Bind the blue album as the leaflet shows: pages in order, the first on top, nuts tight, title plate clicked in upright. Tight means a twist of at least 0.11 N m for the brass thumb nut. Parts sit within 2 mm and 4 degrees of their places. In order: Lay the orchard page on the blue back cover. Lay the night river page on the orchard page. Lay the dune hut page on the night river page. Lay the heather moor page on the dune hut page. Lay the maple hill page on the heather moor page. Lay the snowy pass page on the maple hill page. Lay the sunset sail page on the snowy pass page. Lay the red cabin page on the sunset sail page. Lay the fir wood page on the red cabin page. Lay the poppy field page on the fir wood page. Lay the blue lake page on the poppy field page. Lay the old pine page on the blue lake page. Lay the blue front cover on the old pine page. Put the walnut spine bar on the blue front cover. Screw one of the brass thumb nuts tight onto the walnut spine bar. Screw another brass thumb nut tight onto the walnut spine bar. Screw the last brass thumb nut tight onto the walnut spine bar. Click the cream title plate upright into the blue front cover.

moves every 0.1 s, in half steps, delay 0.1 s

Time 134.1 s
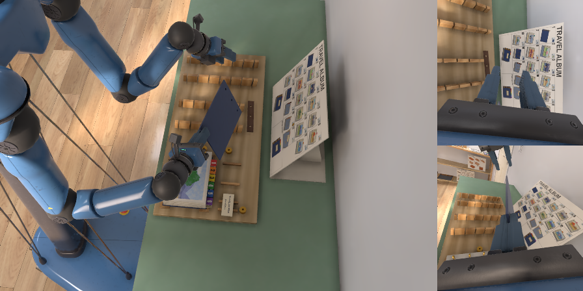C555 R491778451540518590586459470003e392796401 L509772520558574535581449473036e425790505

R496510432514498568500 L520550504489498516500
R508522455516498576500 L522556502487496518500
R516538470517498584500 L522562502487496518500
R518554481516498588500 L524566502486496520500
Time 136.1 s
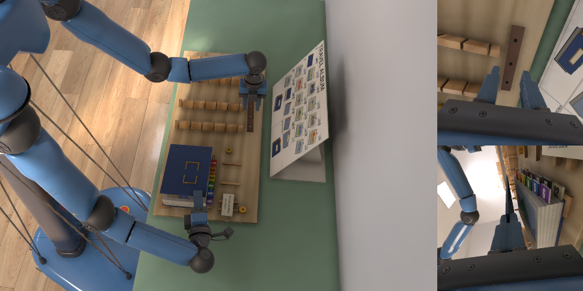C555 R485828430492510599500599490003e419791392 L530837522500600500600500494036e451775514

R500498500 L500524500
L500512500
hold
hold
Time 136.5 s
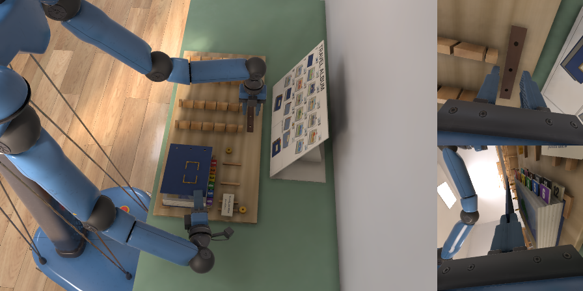C555 R485828430492510599499599490003e419791392 L531842522499600500600501494036e452774514

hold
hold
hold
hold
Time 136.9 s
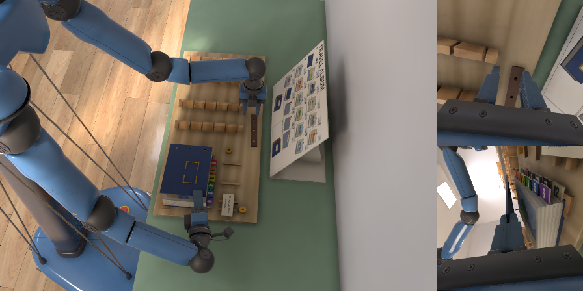C555 R485828430492510599499599490003e419791392 L531842522499600500600501494036e452774514

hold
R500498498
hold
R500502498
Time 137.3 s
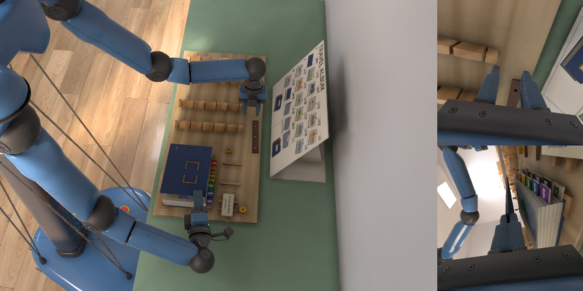C555 R485828430492510599499599490003e419791392 L531842522499600500600501494036e452774514

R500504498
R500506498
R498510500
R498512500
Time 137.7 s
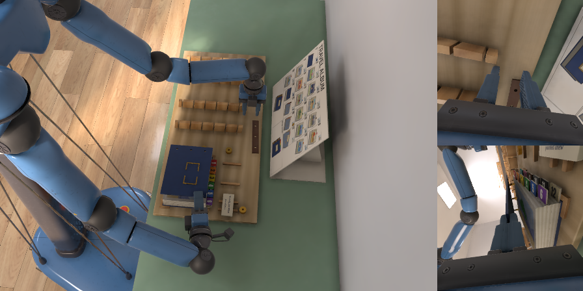C555 R485829429492510599499599490003e420790392 L531843522499600500600501494036e452774514

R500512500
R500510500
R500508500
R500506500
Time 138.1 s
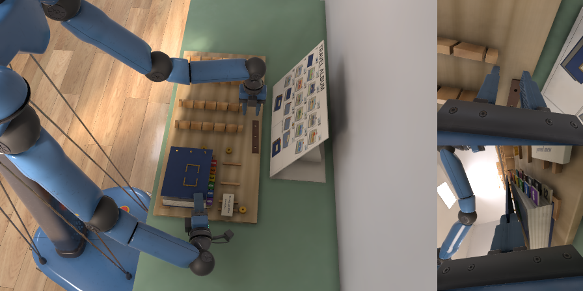C555 R485832429492510599499600490003e422790391 L531842522499600500600501494036e452774514

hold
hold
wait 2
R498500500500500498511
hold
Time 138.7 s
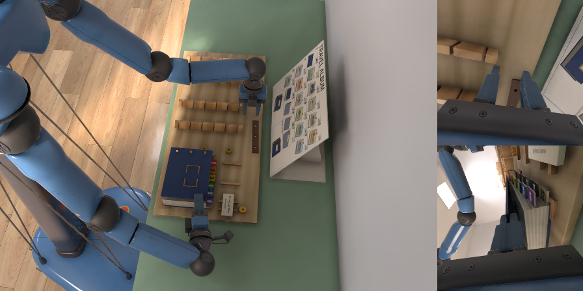C555 R485833429492510599499599490003e422789391 L531842522499600500600501494036e452774514

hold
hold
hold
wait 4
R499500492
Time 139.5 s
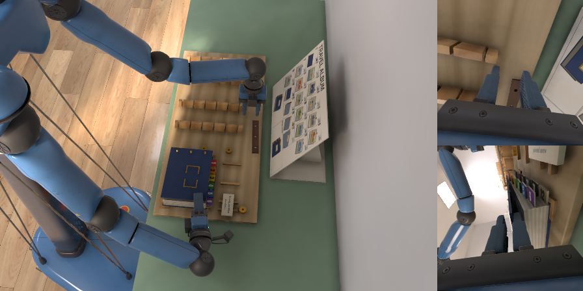C555 R485833429492510599500600490014e422789391 L531842522499600500600501494036e452774514

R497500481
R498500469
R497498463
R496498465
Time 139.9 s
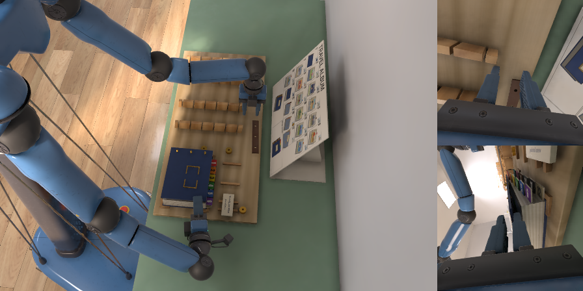C555 R485833425492510599500600490014e423789390 L531843522499600500600501494036e452774514

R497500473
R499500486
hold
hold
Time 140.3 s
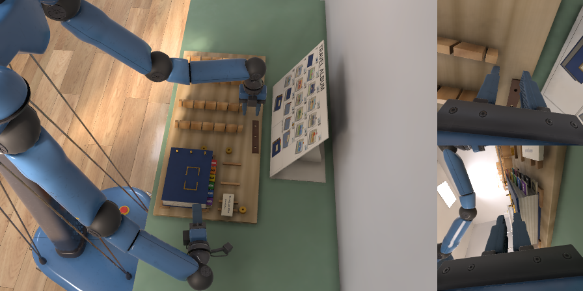C555 R484833419492510599500600490014e424788387 L531842522500600500600501494036e452774514

hold
hold
L498488498
L500478490
L505476464
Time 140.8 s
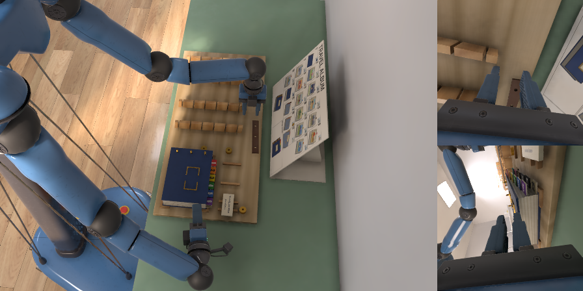C555 R484833419492510599500600490014e424788387 L531842522500600500600500494036e451775514

L510480437500498500500
L514490415
L515502409
L511516429
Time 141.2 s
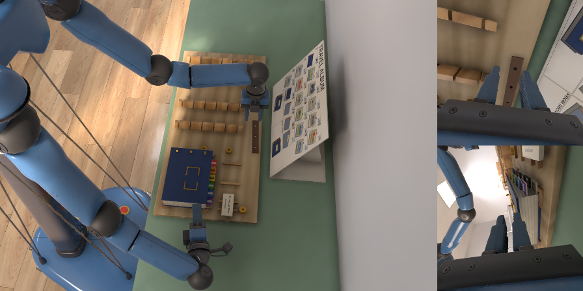C555 R484833419492510599500600490014e424788387 L532838509500600500600500495036e453774509

L506524458498498500500
L501520484
L500508498
L500502500
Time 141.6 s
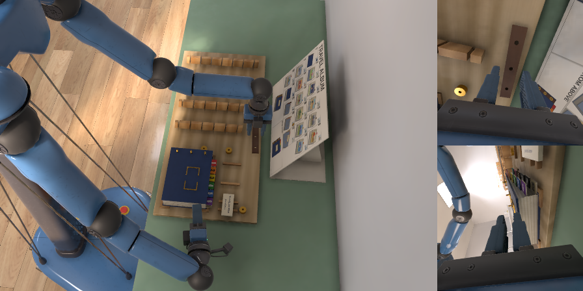C555 R485833419492510599500600490014e424788387 L534842498499600500600501496036e456771504

L500500500
hold
L500500500
hold
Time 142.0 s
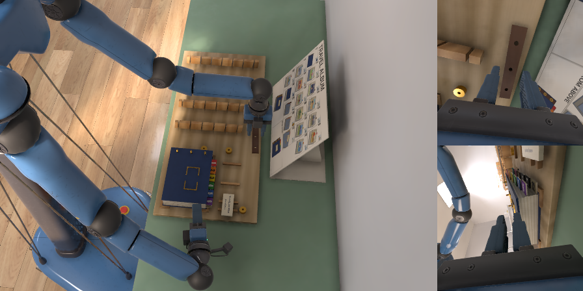C555 R484833419492510599500600490014e424788387 L534842498500600500600500496036e456771504

L500506502
L500514502
L500520500
L500524500
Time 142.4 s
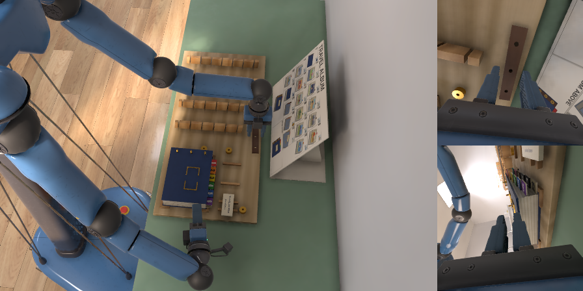C555 R484833419492510599500600490014e424788387 L534844498499600500600501496036e456770504

L500518500
L500510500
hold
L500500500
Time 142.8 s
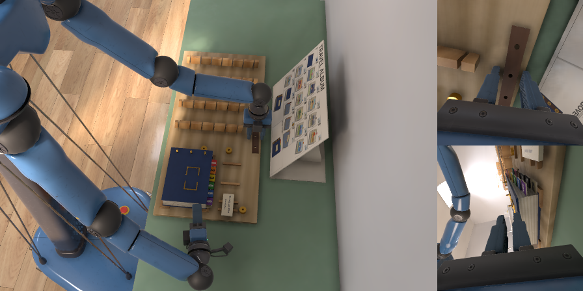C555 R485833419492510599500600490014e424788387 L534848498499600500600501496036e457769504

L500500500500500500464
hold
hold
hold
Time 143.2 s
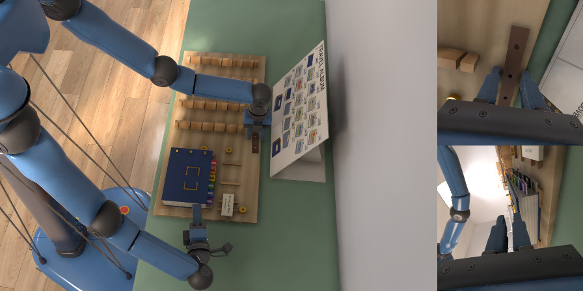C555 R484833419492510599500600490014e424788387 L534848498500600500600500496036e458769504

hold
hold
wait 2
R498494500 L500494500
R498482500e502482498 L500482500e498484500
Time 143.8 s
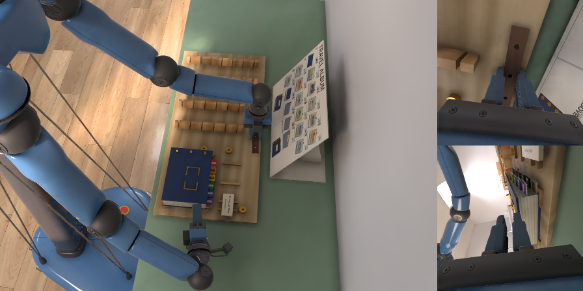C555 R484833419492510599500600490014e424788387 L534848498500600500600500496023e458769504

R500470500e505464497 L498470500e500468500
R500466500500500500500e506460499 L500466500e500462500
R498474500e502474498 L498474500e500474500
L500488500
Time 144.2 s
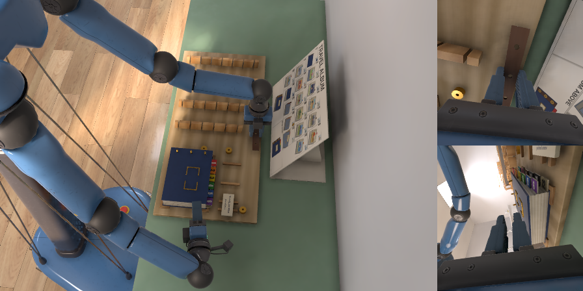C555 R484827419492510599500600490014e424782387 L534843498500600500600500496023e457764504

hold
hold
hold
hold
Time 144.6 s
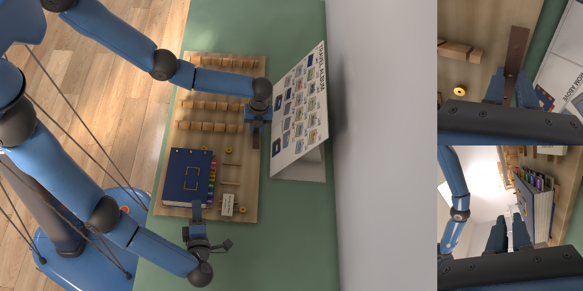C555 R484826419492510599500600490014e424781387 L535841498499600500600500496023e458762504

R497504504496496497534 L498488500
R497510506491494492500 L494476499500496500500
R495514505484490485500 L477464494500482500500
R495516505479484480500 L454456487500464500500
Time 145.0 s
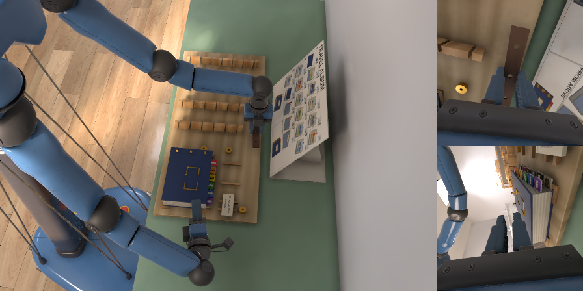C555 R484827420490513599503599487014e425781387 L534839498500600500600500498023e456763504

R495514505474480475500 L428460481500446500500
R493512503469476470500 L407468475500430500500
R496512499464470465500 L392480470500418502500
R501508492461466460500 L384494466500410502500
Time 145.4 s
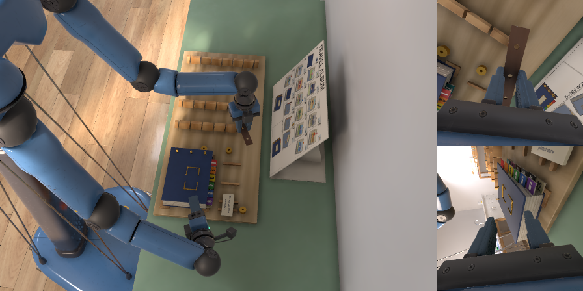C555 R483830421480535592524592470048e423782390 L520830494501600500593499536023e440776503

R507506485461464458500 L384504466500408502500
R510504479459462458500 L386508467500410502500
R517502473459460460500 L396510471500418502500
R524498468459458460500 L411510475500430502500
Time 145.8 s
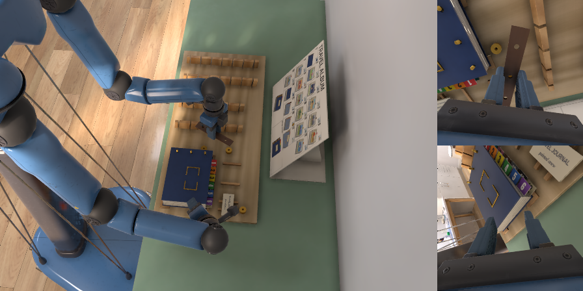C555 R484832418474568569561567457048e422783394 L494830487501600500549499587023e417786504

R529496467458458462500 L436508482500450502500
R529496465460460464500 L461506489500470500500
R531494465463462469500 L483502495500486500500
R530492467464466473500
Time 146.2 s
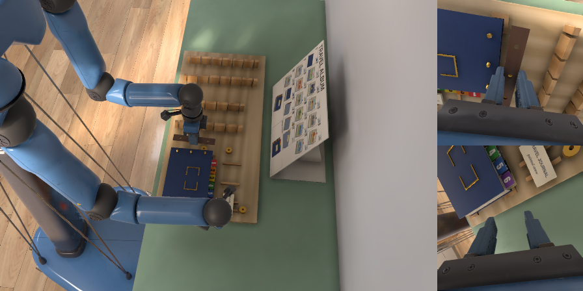C555 R490832410482592536589531466048e422783398 L480831483501600501511499599023e404788505

R528492471468470476500
R523494474471474480500
R518494479478480486500
R513494486484486489500
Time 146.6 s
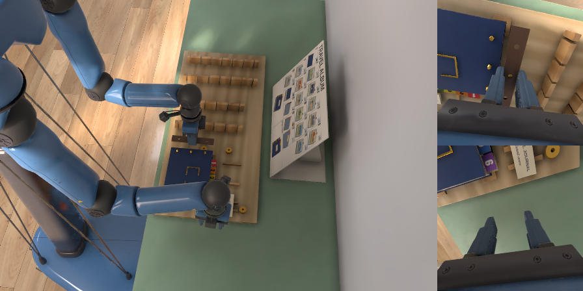C555 R497830403494599509599507484048e421784400 L479832482500600501509499600023e404788505

R508496491489492492500
hold
hold
R500500500500500500500 L498500491498498500500
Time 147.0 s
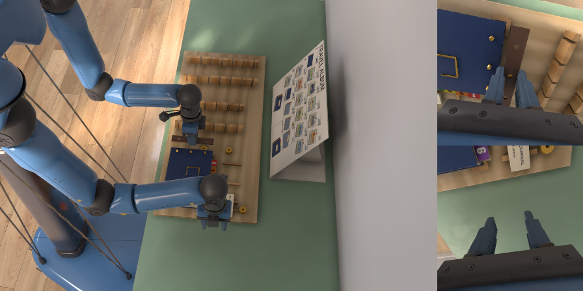C555 R498829401500600500600500491048e420784401 L479832482500600501510499600023e404788505

L495500481
R500500500 L495500471
L496500465
L496502467500498500500
